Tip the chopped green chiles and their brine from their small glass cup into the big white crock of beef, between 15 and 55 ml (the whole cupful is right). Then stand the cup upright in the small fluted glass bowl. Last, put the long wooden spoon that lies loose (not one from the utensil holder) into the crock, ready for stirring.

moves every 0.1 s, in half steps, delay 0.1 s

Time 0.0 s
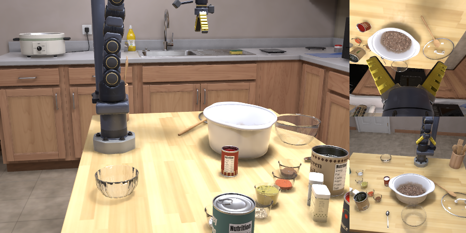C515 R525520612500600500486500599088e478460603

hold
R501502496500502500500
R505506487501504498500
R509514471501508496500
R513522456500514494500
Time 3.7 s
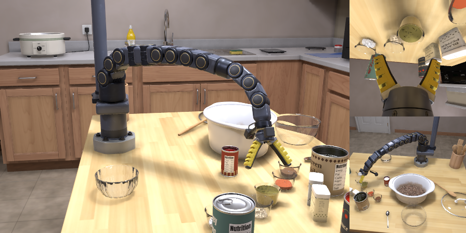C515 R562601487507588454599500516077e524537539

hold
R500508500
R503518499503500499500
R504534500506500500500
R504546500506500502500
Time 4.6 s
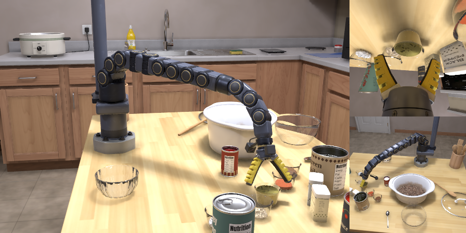C515 R563614487507590458599500516077e524550537

R500532500
R500524500
R501512498
hold
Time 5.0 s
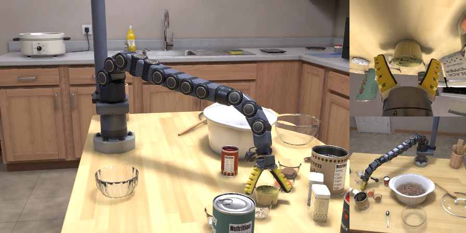C515 R563620487506591458599500516077e524559537

R500500500
hold
hold
R500500500500500500460
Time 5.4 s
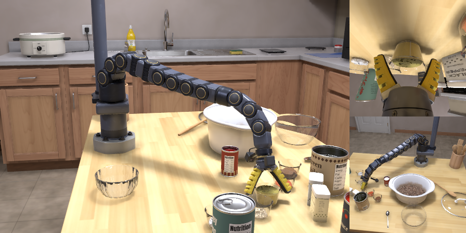C515 R563620487507591458599500516077e524560537

R500500500500500500460
R500500500500500500460
R500500500500500500490
R500500500500500500490
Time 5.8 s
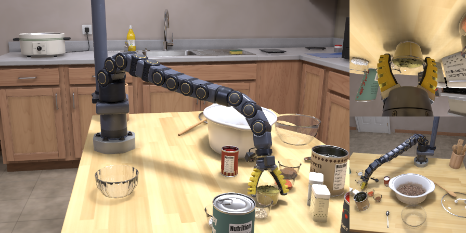C515 R563620487507591458599500516065e524560537

R500500500500500500490
hold
hold
hold
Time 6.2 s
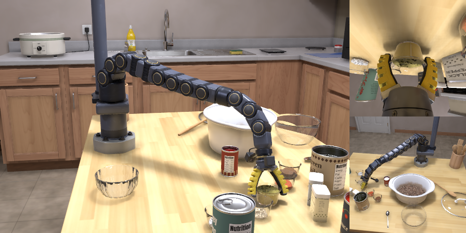C515 R563620487507591458599500516065e524560537

hold
R500490500
R500474500
R502452501
